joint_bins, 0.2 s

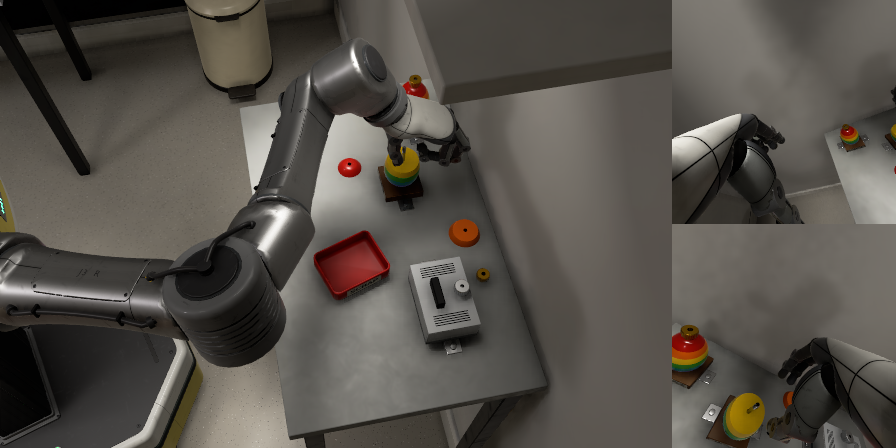R joints 98 68 -93 105 67 -73 89, 734 -299 116, 1 0 -100, 90 -43 1, 56, tips 13 14 134, 26 87 135, 7 87 135, -11 43 71. L joints 107 40 -62 92 77 -97 74, 675 4 312, 0 0 -100, -100 0 0, 104, tips 9 10 133, 25 -112 135, 7 -113 135, -11 -113 131. Torso joints 565. Base. Camera 338 -782 969, 23 45 -87, 88 -47 -1

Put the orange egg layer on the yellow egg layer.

125 124 126 121 126 116 147 137 128 128 128 128 128 128 128 128 128 128 128 128 128 128 128 128 128 128 128 255 128 128 128 128 128 128 128 128 128 128 128 128 128 128 128 128
